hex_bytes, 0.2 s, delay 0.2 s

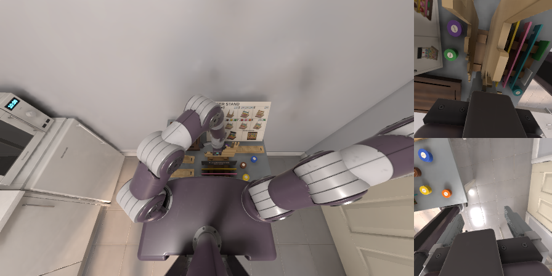R 526 683 165, 0 100 0, 100 0 0, 94. L 54 791 349, 0 100 0, 0 0 -100, 10. Base. Head 0 60. Camera 922, 0 87 50, 100 0 0

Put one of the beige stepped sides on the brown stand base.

8008008008008008000007B07F95B67F18076EFFFF800800800800800
